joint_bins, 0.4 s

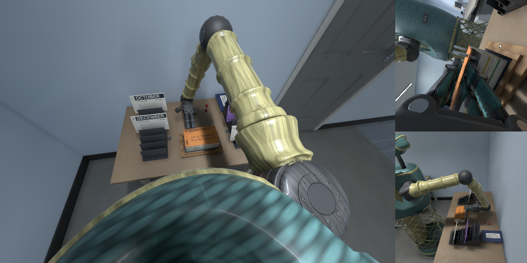R joints 106 17 7 85 6 -105 -76, 562 -251 839, -93 37 -7, 6 -3 -100, 13. Torso joints 637. Base. Head -30 54. Camera 114 -37 1476, 51 -29 -81, -50 -87 0

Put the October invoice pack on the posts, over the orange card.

141 134 124 125 120 127 127 30 128 128 128 128 128 128
